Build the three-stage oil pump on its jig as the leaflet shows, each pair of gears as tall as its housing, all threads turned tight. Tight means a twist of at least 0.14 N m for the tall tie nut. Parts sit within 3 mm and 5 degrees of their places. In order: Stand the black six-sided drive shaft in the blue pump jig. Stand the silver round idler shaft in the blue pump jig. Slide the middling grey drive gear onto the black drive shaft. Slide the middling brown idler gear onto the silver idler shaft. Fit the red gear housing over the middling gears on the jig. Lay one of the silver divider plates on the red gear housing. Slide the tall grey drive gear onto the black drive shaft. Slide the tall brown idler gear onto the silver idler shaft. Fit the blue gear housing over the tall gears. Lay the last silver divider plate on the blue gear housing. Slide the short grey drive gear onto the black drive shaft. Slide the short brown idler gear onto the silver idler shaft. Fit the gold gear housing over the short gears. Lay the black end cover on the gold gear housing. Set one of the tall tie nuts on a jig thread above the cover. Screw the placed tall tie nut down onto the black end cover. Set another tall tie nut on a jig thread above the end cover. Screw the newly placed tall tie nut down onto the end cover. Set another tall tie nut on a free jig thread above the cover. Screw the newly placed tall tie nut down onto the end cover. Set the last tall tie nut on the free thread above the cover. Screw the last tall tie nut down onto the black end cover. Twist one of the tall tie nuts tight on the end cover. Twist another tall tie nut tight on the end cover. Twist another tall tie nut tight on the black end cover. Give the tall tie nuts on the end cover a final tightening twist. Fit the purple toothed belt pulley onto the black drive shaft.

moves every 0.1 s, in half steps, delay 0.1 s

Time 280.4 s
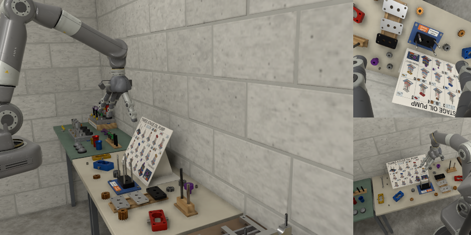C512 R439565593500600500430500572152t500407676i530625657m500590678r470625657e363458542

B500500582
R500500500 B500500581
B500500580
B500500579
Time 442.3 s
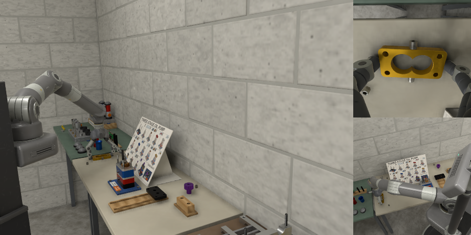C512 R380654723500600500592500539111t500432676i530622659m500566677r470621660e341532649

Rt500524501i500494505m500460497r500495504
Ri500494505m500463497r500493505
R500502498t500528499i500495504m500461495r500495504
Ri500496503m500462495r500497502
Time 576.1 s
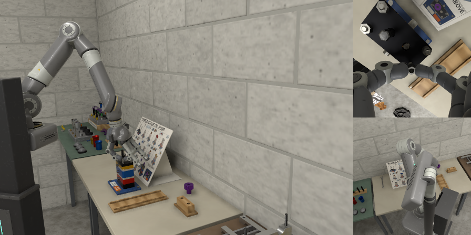C512 R436622602511599509592493463008t500482657i530609670m500514659r470603673e381476634

R500512502i500499500m500494498r500504498
R500508500t500501499i500499500m500498499r500501499
R500502500t500499500i500501500m500501500r500501500
Rt500498500m500502499r500498501
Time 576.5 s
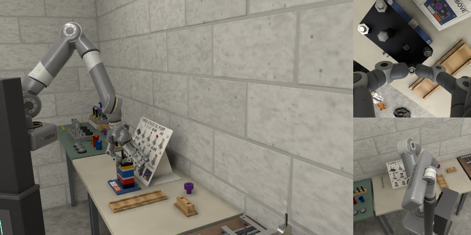C512 R436623602510599509592494463009t500482657i530607671m500514660r470605673e382476634

Rt500497500m500503499r500496503
R500500500
Rt500498500i500501499m500502500r500501500
Ri500508495m500502501r500513492
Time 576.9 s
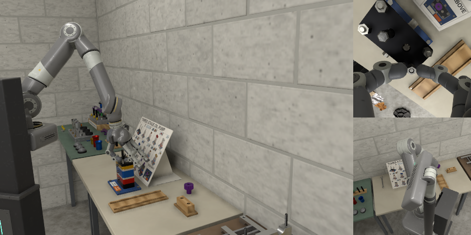C512 R436623603511599509592493463014t500480657i530609670m500517659r470601674e382476634

R500500500500502502500t500499501i500512491r500510493
R500500500498510504500i500512491r500515489
R502500502494520506500i500508493r500510493
R502502502494526508500i500505496
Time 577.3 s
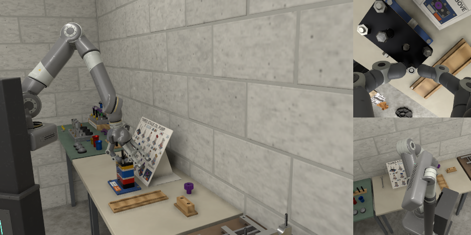C512 R436623602510599508592494461017t500478657i530617663m500519660r470608670e382477636

R500502502494528510500i500502498r500510491
R502502500494528510500i500505496r500507494
R502502502494526510500r500506494
R506500508496518506500i500502498r500503497
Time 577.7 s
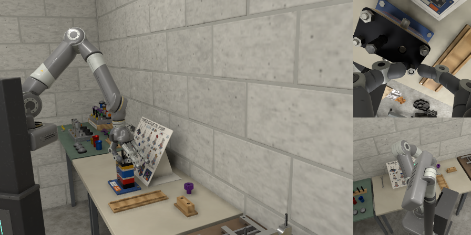C512 R436624603504600503582498443018t500478658i530621660m500519660r470620661e383482645

R510500512498508504500
R508500508
R504500502500500500500
hold
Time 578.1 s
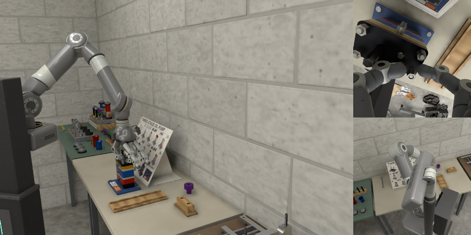C512 R438624604500600500575500434018t500478658i530624657m500519660r470624657e383486649

R498500500
R496500502
R488500510
R480500514
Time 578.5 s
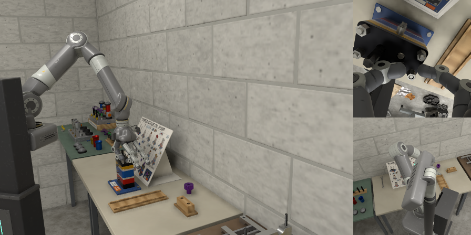C512 R438624604500600500575500434018t500478658i530624657m500519660r470624657e383486649

R480500500
R482500486m500499500
R478502478
R480500480m500494498
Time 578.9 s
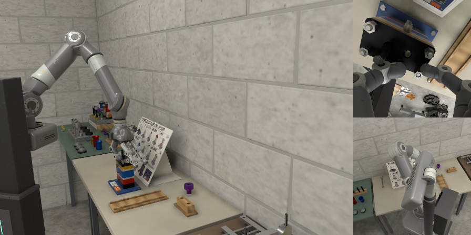C512 R435624605500600500576500435023t500478658i530624657m500524661r470624657e381484649

R504500474
R532500468m500493497
R534500484m500498499
R522500510m500501500
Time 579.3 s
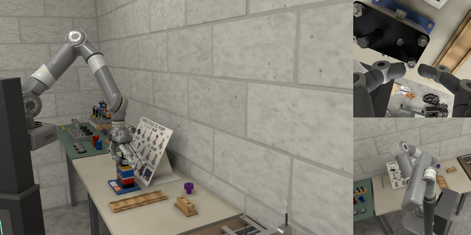C512 R436624599500600500575500434018t500478658i530624657m500518660r470624657e385484646

R524498520t500504499
R526500522
R500502526t500507498
R470500530t500507498e470492522
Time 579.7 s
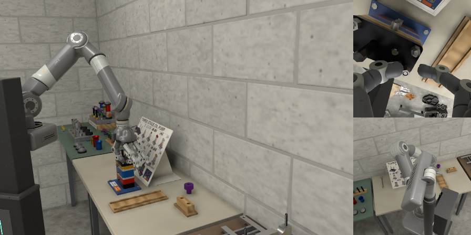C512 R440624602500600500576500435022t500474659i530624657m500519659r470624657e385486647

R466498514t500503499
R478500492t500500499
R480502480t500499500
R478500478m500495499
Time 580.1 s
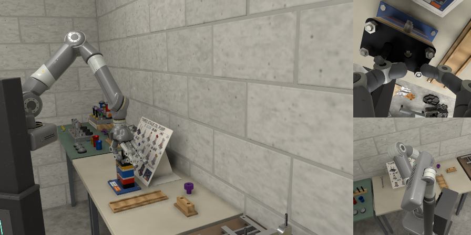C512 R435624605500600500576499435021t500480657i530624657m500524661r470624657e381484649

R502498472m500494499
R532500468t500499500m500493498
R534502484m500498499
R522500510
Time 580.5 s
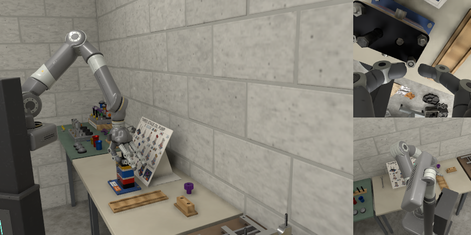C512 R436624599500600500575500434018t500478658i530624657m500519660r470624657e385485646

R524498522m500502500
R528500524t500505499
R502502526t500507498
R468500530t500507498
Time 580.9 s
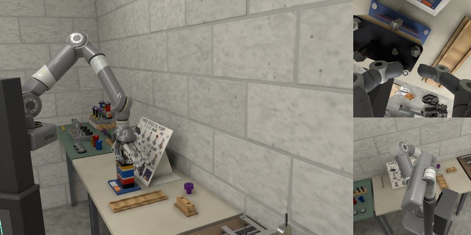C512 R440624602500600500576500435022t500474659i530624657m500519660r470624657e385486648

R464498514t500503499
R478498490t500499500
R480502480m500496499
R480502478m500494498
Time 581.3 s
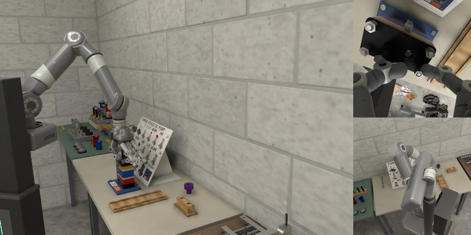C512 R435624605500600500576500435021t500480658i530624657m500524661r470624657e381484649

R504500472m500493498
R532500468m500493498
R534500486m500498500
R522500510m500501501
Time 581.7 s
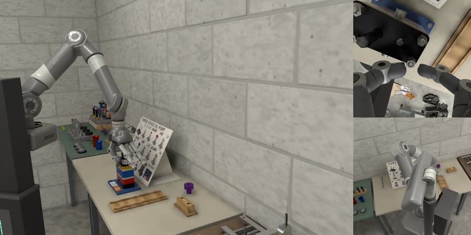C512 R434624600500600500575500434017t500478658i530624657m500519660r470624657e385484645

R524498522t500504499
R526500524m500502500
R502500526t500507498e486504522
R470500530t500507498
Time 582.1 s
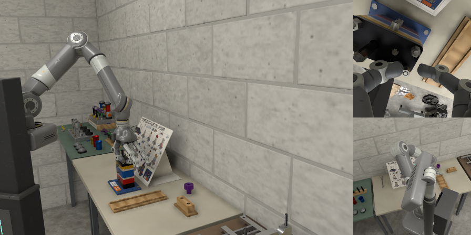C512 R439624602500600500576500435022t500474660i530624657m500519660r470624657e385486647

R464498514t500503499
R478500490t500499500
R480502480m500496499
R480500480m500494498
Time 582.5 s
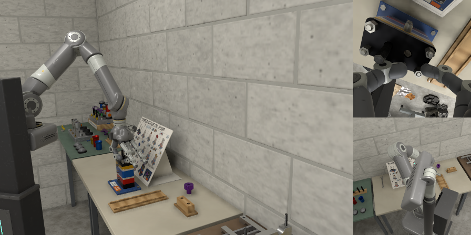C512 R435624605500600500576500435021t500480658i530624657m500524661r470624657e381484649

R502500472m500493498
R530500466
R534502484m500498499
R522500512m500501500
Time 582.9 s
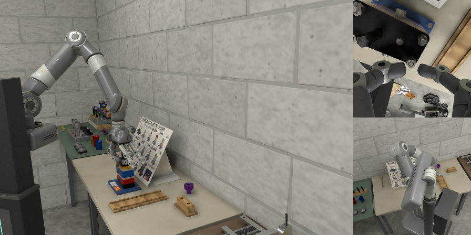C512 R436624599500600500575500434017t500478658i530624657m500518660r470624657e385485646

R524498522t500503499
R530500520t500505498
R524500508t500507497
Rt500508497
